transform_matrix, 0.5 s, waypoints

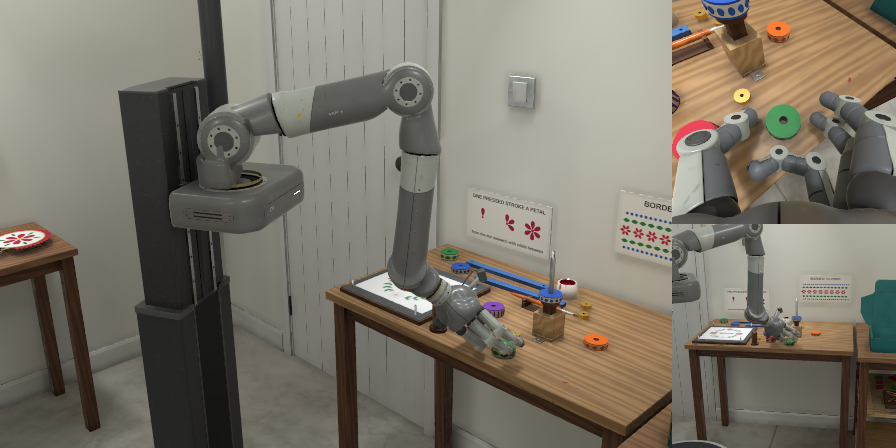R 620 188 42, 70 31 -64, 40 -91 0, 72, tips 0 -49 175, 30 55 178, 0 47 178, -30 -25 119. Base. Camera 861 -1340 853, -37 87 -33, 93 38 -3
matrix: 0.587 0.405 0.701 0.620 0.261 -0.914 0.310 0.188 0.767 0.001 -0.642 0.042; gripper: 0.072; thumb: 0.000 -0.049 0.175; index: 0.030 0.055 0.178; middle: 0.000 0.047 0.178; ring: -0.030 -0.025 0.119
base: 0.000 0.000 0.000

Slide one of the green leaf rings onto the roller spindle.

matrix: 0.593 0.405 0.696 0.622 0.260 -0.914 0.310 0.188 0.762 -0.003 -0.648 0.024; middle: 0.000 0.048 0.179
